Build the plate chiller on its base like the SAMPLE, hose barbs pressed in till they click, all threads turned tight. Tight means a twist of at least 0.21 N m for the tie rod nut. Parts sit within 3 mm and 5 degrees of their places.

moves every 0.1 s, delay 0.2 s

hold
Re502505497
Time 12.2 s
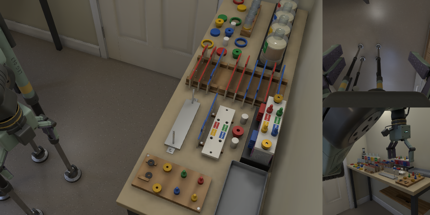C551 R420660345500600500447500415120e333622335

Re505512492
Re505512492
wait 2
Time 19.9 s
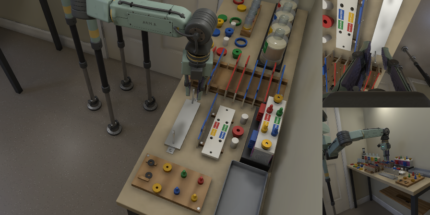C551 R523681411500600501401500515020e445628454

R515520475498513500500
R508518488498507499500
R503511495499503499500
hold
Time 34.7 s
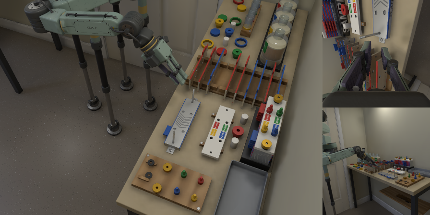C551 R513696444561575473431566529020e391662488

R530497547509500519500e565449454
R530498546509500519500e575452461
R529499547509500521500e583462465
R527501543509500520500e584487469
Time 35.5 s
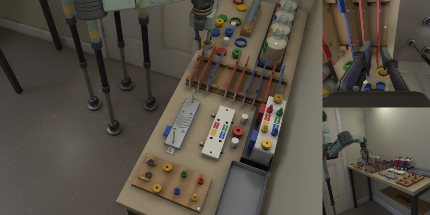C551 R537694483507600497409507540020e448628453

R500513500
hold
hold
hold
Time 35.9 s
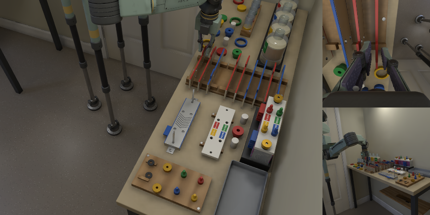C551 R539701486500600499408500540020e456630451

R499500500
R498500500501500500480
hold
hold
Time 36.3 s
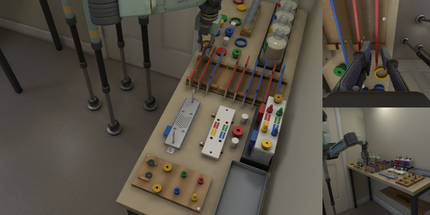C551 R539701486501600500408501540020e456630451

hold
hold
hold
hold
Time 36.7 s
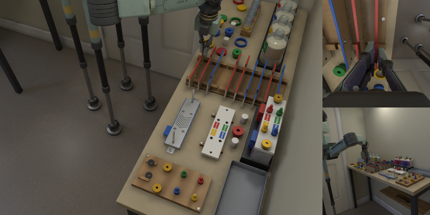C551 R538701486500600500408500540005e455630451

hold
hold
Re502510497
R500500501e503524493
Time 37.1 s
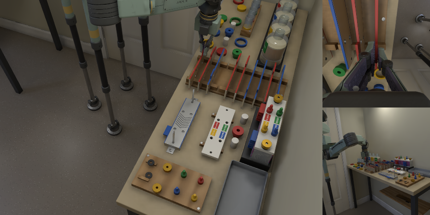C551 R539701486501600500408500540004e455630451

Re504530492
Re505531493
Re505532494
R500495499e504524496
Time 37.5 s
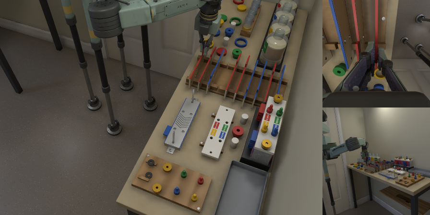C551 R539700486501600500408500540004e456639449

R500485500
R498477497498500498500
R494477491496500493500
R489479484495500488500
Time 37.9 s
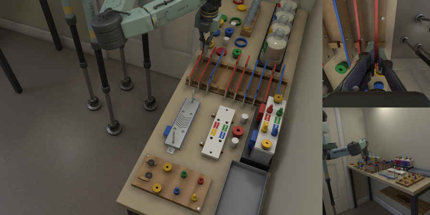C551 R538696486501600500408501540004e457648447

R485481478494500484500
R484483474493500483500
R483485470493500484500
R483487467493500484500
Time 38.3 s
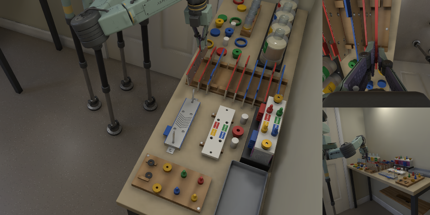C551 R533687478521597492411522539004e442649450

R483489466493500483500e450535527
R484492465492500483500e453539531
R486496465492500483500e462548533
R487500465492501483500e474560534
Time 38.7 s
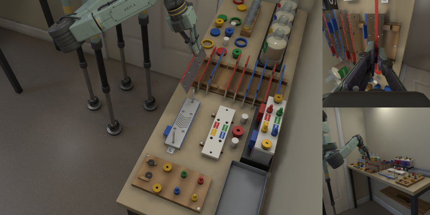C551 R525682464545587481420549535004e419662460

R488504467493501483500
R490507470493500483500
R491509474492500484500
R492510476492501483500
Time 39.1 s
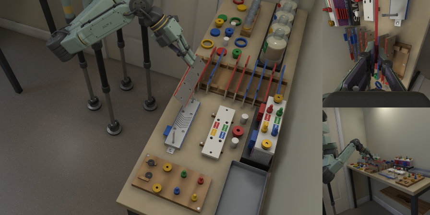C551 R520682449566570472436571528004e406687475

R492510478493501483500e505553547
R492511479493500483500e511549547
R493511482493500483500e518546546
R493512484493500484500
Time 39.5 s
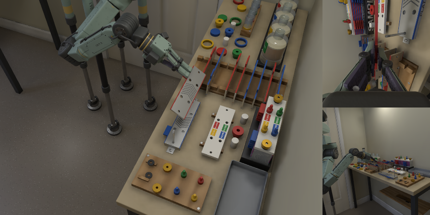C551 R516687439581547465457588519004e406712495

R493512484493500484500
R493512486493500484500
R493511487493500484500e545534535
R495510490494500486500e542527527
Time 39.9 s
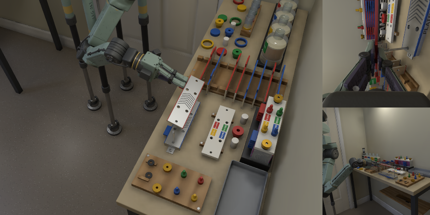C551 R513692431590521462481598509004e416730514

R498509494496500491500
R499509498498500495500
R500509500499500498500
R500508500
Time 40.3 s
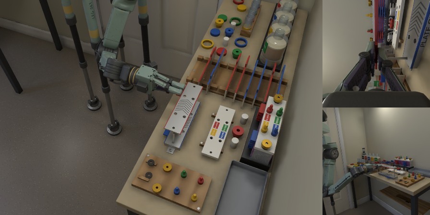C551 R511696428592501460499600501004e433742526

R500504500
hold
hold
R501501499
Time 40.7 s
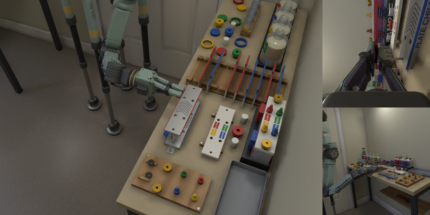C551 R511699428592500460500600499004e436743529

hold
hold
R500499501
R499499501
hold
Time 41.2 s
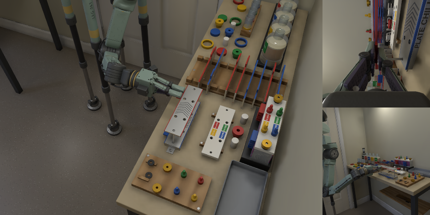C551 R511699427592500460500600501004e436743528

R498500500
hold
R498500498
R499499498
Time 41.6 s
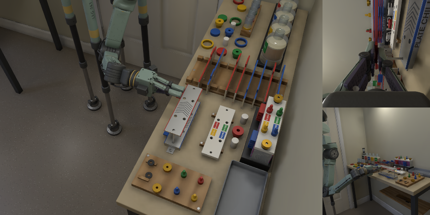C551 R511699428592500461500600500004e436743528

R500499499
R501500499
R501500500
hold
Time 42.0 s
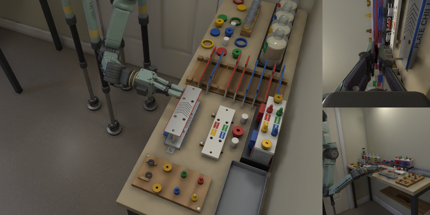C551 R511699427592500461500600501004e435743528

R500500501
hold
hold
hold
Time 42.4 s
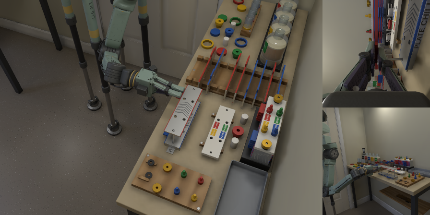C551 R511699427592500460500600500004e436743528

R500506500500500501500
R500513500501500503500
R500520500503500508500
R501524500505499512500e492497495
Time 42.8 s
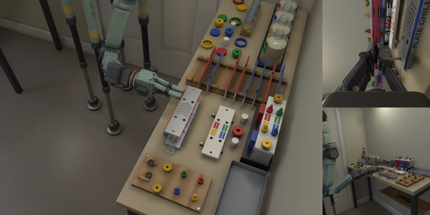C551 R511701427592501460499600501004e436743529

R501526499507499510500e496498496
R500519499506500505500
R500511501
R500505500500500501510
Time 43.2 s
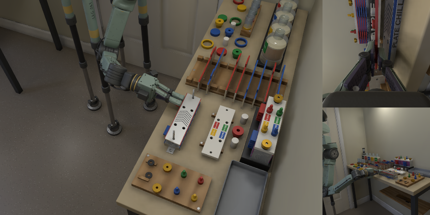C551 R511710427591515461486599506004e434742528

R500502500500500501507
hold
R500500500
R499500500
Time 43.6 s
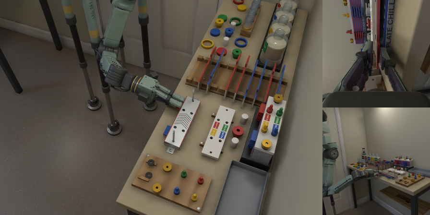C551 R511712427591517461484598507013e433742529

R491498504e507503506
R484495508500500501507e510505508
R489494509502500506500e498500498
R498494509505500513500e481491484
R505493511507500516500
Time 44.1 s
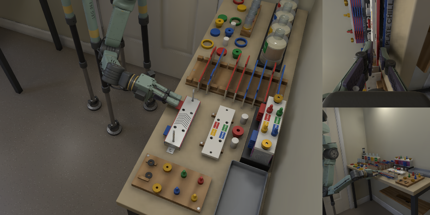C551 R507711429590518461484598507013e435743531

R510491513508500517500
R513490514507500518500
R515489516507500517500
R516488516507500516500
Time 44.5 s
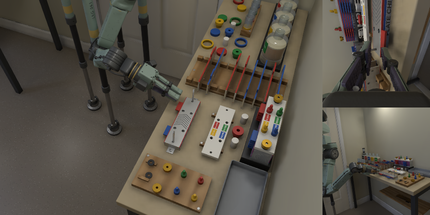C551 R509708434584541464462591517020e425737520

R518487516507500517500
R521487516507500517500e496450433
R523487516508500517500
R525488514508500517500
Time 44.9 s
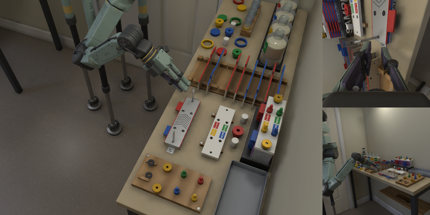C551 R516703441569566470440576526020e415721496

R527488512507499517500
R527490512507499517500e536445448
R526492511507500518500e534435455
R524494510507500518500e533430464
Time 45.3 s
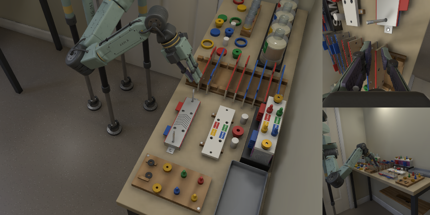C551 R527697447549584479422554533020e423698468

R522495509508500517500e533432474
R520496509508500517500e537440481
R517498508507500517500
R512502506506500514500
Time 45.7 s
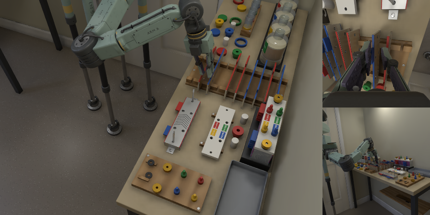C551 R537694451525596490411527538020e439669451

R507507504505500512500e522463498
R503515502503500507500e507464501
R500518500e499490501
R500513500e498503500
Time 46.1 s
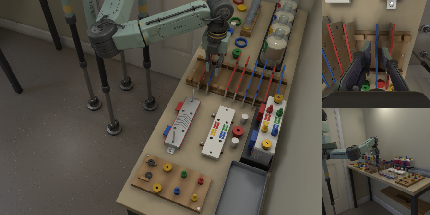C551 R543696454502600499408502539020e454652447

hold
hold
hold
R500500500500500500480
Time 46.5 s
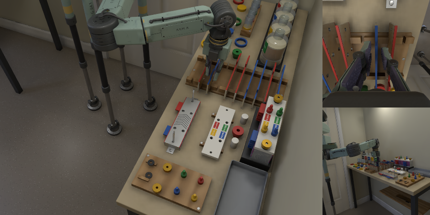C551 R543701454500600500408500539020e454650447

hold
hold
hold
hold
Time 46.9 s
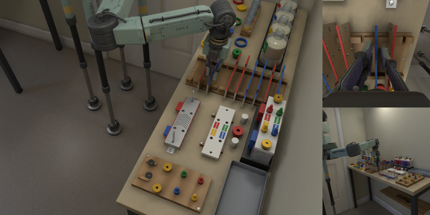C551 R543701454500600500408500539013e454650447

hold
hold
hold
R500498499
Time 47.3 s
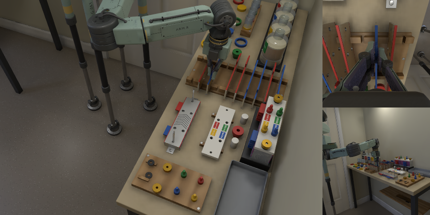C551 R543701454500600500408500539005e454650447

R500489499
R499480499500500499500
R496480496498500494500
R492486491495500489500
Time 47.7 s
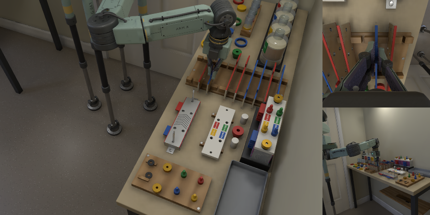C551 R543699454500600500408500539004e454649448

R489492486494500486500
R486496482494500484500
R484497480493500483500e451521515
R484497479493500483500e452524518
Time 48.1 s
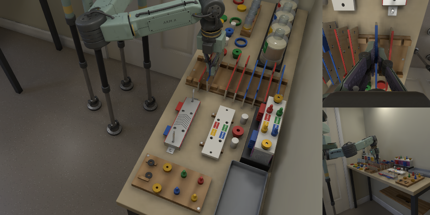C551 R540692450514599493409516539004e443650450

R483498479493500483500e453531522
R483498479493500483500e457536525
R482497477493500482500e460537529
R482497478493500483500
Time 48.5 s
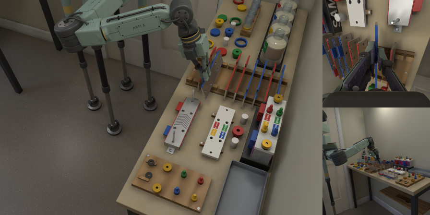C551 R533691441539591483417542536004e423661458

R482498477493500483500
R482499476493500483500
R481501476493500483500e482544537
R481503477493500483500e487543538
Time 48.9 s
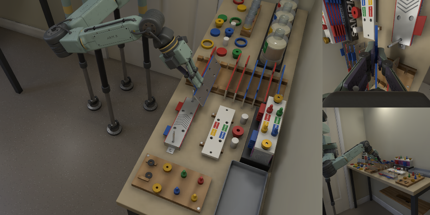C551 R525690431561575474431567529004e407678471

R481503477493500483500e494543536
R481504477493500483500e500544535
R481504477493500483500e506541532
R481505477493500483500
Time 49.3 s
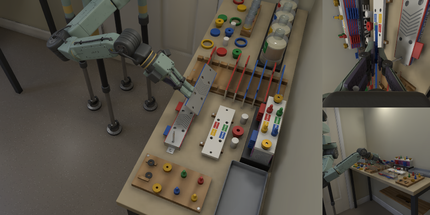C551 R516691421578553467451585521004e402698488

R481505478493500483500
R482505479493501483500
R482505479493501483500
R483506480494500484500
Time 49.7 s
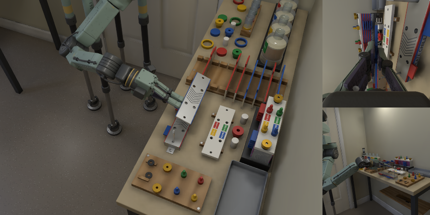C551 R508693411589527463475596510004e407716501

R488507485495500489500
R494508492497500494500
R497509497499500497500
R499509499e503504503
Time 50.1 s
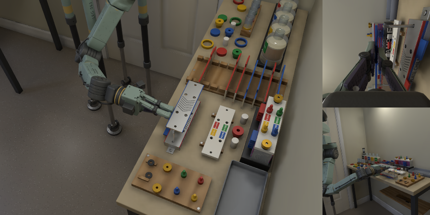C551 R501695403592503461497600501004e418728506

R500505500e500501502
Re499500501
R500500500
hold
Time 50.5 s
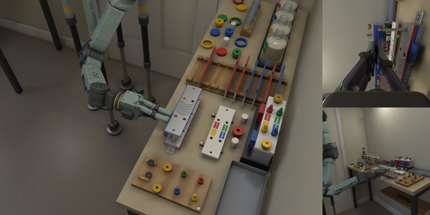C551 R500699402592500461500600500004e420730507

R500501500
R500506500
R500512500501500502500
R501517500504500508500
R501520500505500512500e484487495
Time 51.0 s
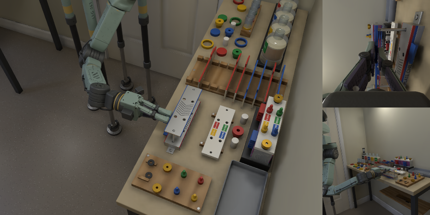C551 R500700402592500461500600500004e420731508

R500519500504500509500e487490497
R500515500502500505500
R500510500
R500505500501500501510
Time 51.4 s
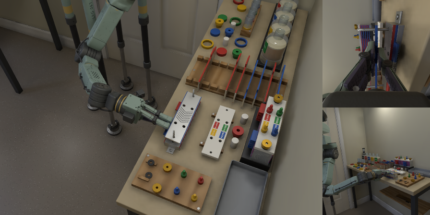C551 R500708402591514461487599506004e416727507

R500502500501500501507
hold
R500500500
R498500500
